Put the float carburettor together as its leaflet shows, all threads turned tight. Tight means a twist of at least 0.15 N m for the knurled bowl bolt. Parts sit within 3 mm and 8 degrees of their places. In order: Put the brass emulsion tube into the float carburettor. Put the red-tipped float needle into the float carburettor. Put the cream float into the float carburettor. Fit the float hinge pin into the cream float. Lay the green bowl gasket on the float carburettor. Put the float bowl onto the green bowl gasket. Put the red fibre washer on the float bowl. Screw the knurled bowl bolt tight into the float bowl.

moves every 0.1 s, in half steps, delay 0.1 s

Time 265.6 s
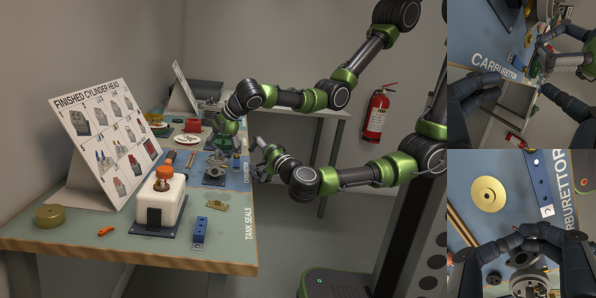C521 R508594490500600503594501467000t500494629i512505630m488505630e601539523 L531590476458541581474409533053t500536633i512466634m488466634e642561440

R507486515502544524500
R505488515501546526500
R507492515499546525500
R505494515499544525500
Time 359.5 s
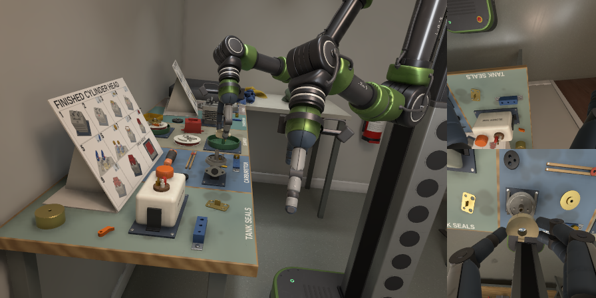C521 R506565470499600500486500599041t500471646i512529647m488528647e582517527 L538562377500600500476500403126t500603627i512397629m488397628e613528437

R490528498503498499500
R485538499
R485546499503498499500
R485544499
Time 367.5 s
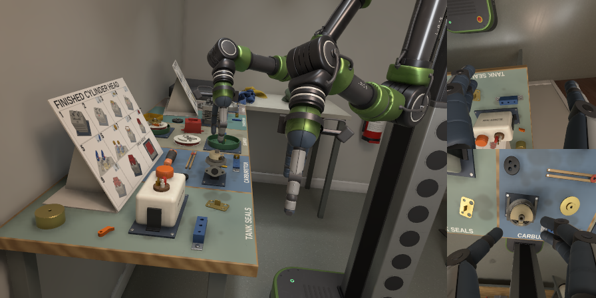C521 R503568470499600501484499599055t500464646i512535647m488536647e578514526 L538562377500600500475501403126t500574646i512427647m488427647e613528437

R536494580499440502500 L498500546508504501500
R546494603499422508500 L494502560513506501500t500500498i500502499m500501499
R553492619497412520500 L493502570515506501500t500498499i500503499m500502499
R557494620495410535500 L493502574516506502500t500497499i500504499m500503499
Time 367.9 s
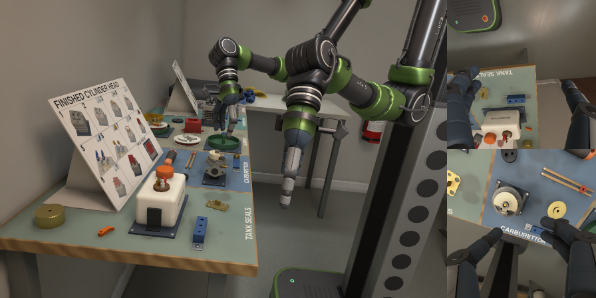C521 R507567481497600500455498589055t500464646i512535647m488536647e580516530 L537562383500600505473505404119t500569646i512433647m488432647e615528438

R557494616494412551500 L494504577516508502500t500496500i500504500m500503500
R558494612496416562500 L494504577516508502500t500496500i500505500m500504500
R556494611502420567500 L494504579516508502500t500495500m500505500
R557494614515420568500 L492502578518508503500t500496500i500505500
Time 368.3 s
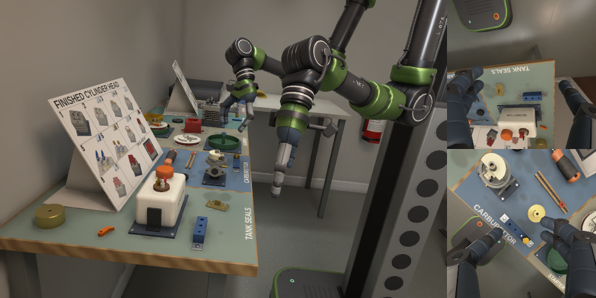C521 R514566497476597492425487565055t500464646i512535647m488536647e595524539 L536563394500599512470512405111t500565646i512437647m488436647e617528439

R559494616528420562500 L492504578518508503500t500496500i500504500m500504500
R560494619541420554500 L492504576518506503500t500496500i500505500m500504500
R559494621554420544500 L492504576518506503500t500496500i500504500m500504500
R558492623564422533500 L492504576516506502500t500496500i500505500m500504500
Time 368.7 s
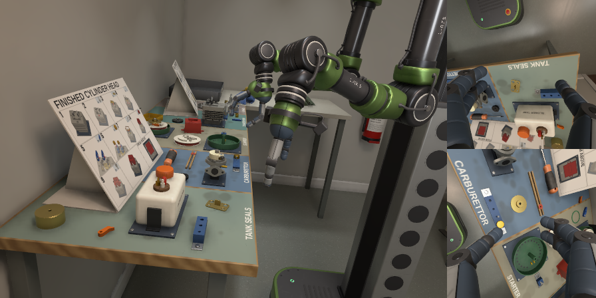C521 R523565517448584485415451521055t500464646i512535647m488536647e617528547 L534564407499597522466521408099t500559646i512444647m488442647e619528440

R558492624573424521500 L492504576518508505500t500496500i500504500m500505500
R558492624576424509500 L492504576516508504500t500496500i500505500m500505500
R556492624576424497500 L492504576518508505500t500496500i500505500m500505500
R554490623575424483500 L492504576518508505500t500496500i500505500m500505500
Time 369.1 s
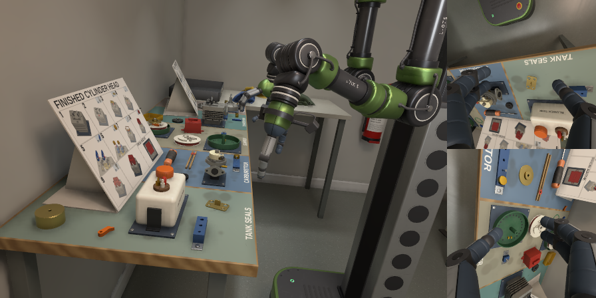C521 R531564536442581492425443467055t500464646i512535647m488536647e632527550 L533565419498595531462528412089t500554646i512449646m488447647e621528440

R551492620569424471500 L492504576518506505500t500496500i500505500m500505500
R546490616561424457500 L492504576518506505500t500496500i500505500m500505500
R544492611548424446500 L492504578518506505500t500495500i500505499m500505500
R540492609537424437500 L492506576518508505500t500495500i500505496m500505498
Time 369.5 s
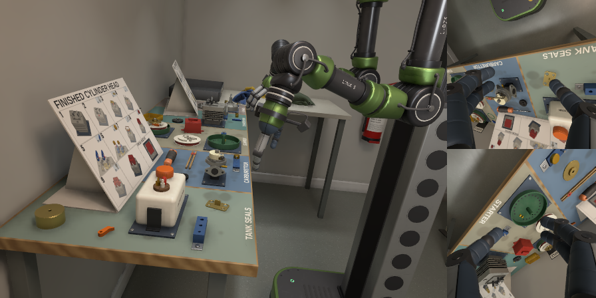C521 R538563552454589500439468428055t500464646i512535647m488536647e637527550 L531565430498592538458534416080t500550646i512454646m488452647e622528439

R541492607523422434500 L492506576518508505500t500495499i500505495m500505496
R542492610514420439500 L492506576518506505500t500495496i500505493m500506493
R543492613508416450500 L492504576516506504500t500495494m500505493
R543492606505420465500 L492504576518506505500t500495493i500504493m500504493
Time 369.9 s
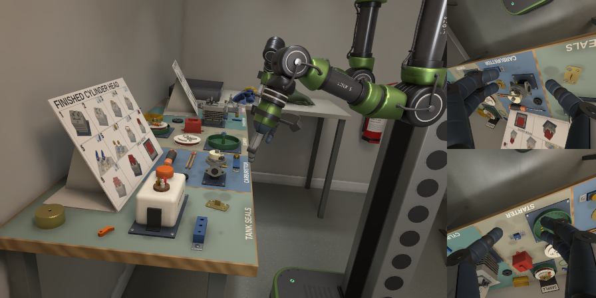C521 R546562570488599501473497404055t500464646i512535647m488536647e632527547 L529566443497588547454541421064t500543643i512462640m488461641e623527439

R537494589503434480500 L492504576518506505500t500495493i500503495m500504494
R526494561504452491500 L492504576517506506500t500495493i500504493m500504493
R515498534 L492504576517506506500t500495493i500503495m500504494
R507498515 L492504576517506506500t500496494i500505497m500504497
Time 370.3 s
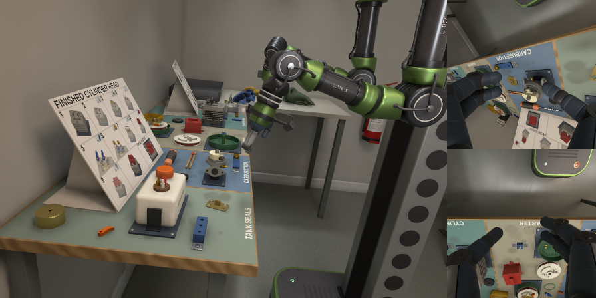C521 R552561583500600500507500400055t500464646i512535647m488536647e633527545 L528567455497584555451546426052t500536635i512467633m488467633e623527438

L492506576518506505500t500496496m500504499
L492504576518506505500t500495498i500505500m500504500
L492504576517506506500i500504500m500505500
L492504576517506506500t500495500i500505500m500505500
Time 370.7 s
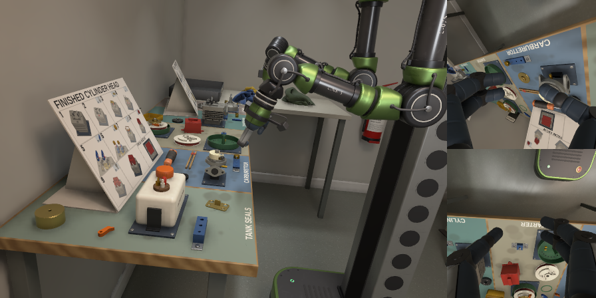C521 R552561585500600500511500401055t500464646i512535647m488536647e634527544 L526568467497579562447551432042t500531630i512472631m488471631e623527437

L492504576517506506500t500495500i500505500m500505500
L493504574517506506500t500495500i500505500m500505500
L493506574517506506500t500495500i500505500m500505500
L493506574517506506500t500495500i500505500m500505500
